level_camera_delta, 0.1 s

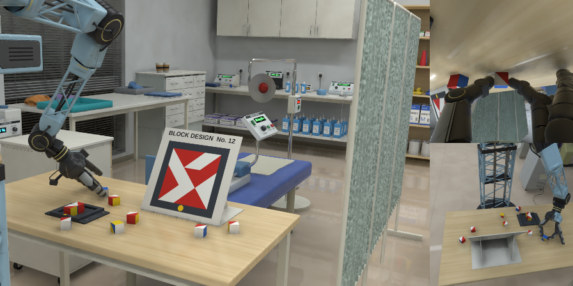R -403 530 1693, 62 73 28, -38 -4 92, 26, tips 0 -26 176, 30 114 166, 0 24 178, -30 116 165. Camera 559, 1 20 98, 100 -3 0

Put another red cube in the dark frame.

R500499500500500500485t500504499i500494504m500494498r500498501
